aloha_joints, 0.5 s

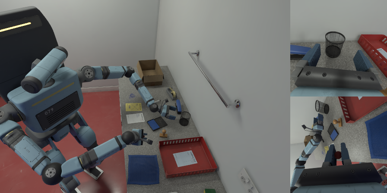R joints 73 0 -78 71 -95 48 41, 637 226 224, 10 76 -64, 42 -62 -66, 16. L joints 29 69 -53 92 -28 -46 -70, 652 637 108, 89 43 -16, 44 -90 1, 94. Torso joints 414. Camera 1023 -359 1179, -42 62 -66, 81 59 4
[0.507, 1.203, -0.925, 1.605, -0.483, -0.795, -1.218, 1.00, 1.280, 0.008, -1.359, 1.246, -1.655, 0.831, 0.712, 0.17, 0.414]

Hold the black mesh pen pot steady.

[0.488, 1.201, -0.905, 1.598, -0.451, -0.814, -1.249, 1.00, 1.280, 0.008, -1.359, 1.246, -1.656, 0.830, 0.713, 0.00, 0.415]
